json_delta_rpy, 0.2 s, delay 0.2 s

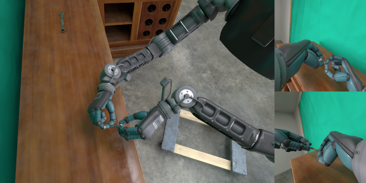R 736 -96 1056, 26 87 -42, 82 3 58, 0, tips 18 35 106, 20 50 107, 6 45 63, -10 43 56. L 697 -71 1088, 58 -59 -56, -78 -59 -18, 5, tips 15 -36 124, 23 -56 125, 6 -58 125, -10 -43 56. Base. Camera 827 66 1629, -40 -33 -85, -78 62 13

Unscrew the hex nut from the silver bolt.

{"left": {"position": {"x": 0.9, "y": -0.2, "z": 0.1}, "rotation": {"roll": -12.2, "pitch": 15.3, "yaw": 12.2}, "grip": 0.00, "ring": {"ring_x": 0.0, "ring_y": 0.0, "ring_z": 1.1}}}
